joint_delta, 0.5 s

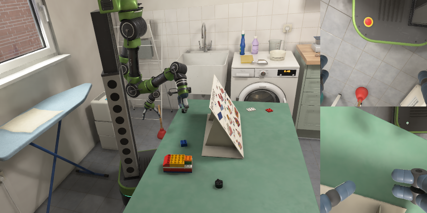R joints 32 -14 135 -32 -93 -137, 304 -433 986, 0 -1 -100, -8 100 -1, 46, tips 0 -32 130, 12 31 130, -12 31 130. L joints 0 -29 79 0 -87 0, 103 220 614, 4 0 -100, -100 0 -4, 126, tips 0 75 145, 12 -74 147, -12 -74 147. Torso joints 695. Base. Camera 131 -1641 1627, 3 90 -44, 99 -9 -11

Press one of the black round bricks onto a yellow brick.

R151430489413417748499t500500500i500500500m500500500 Li500500500m500500500 B500500500
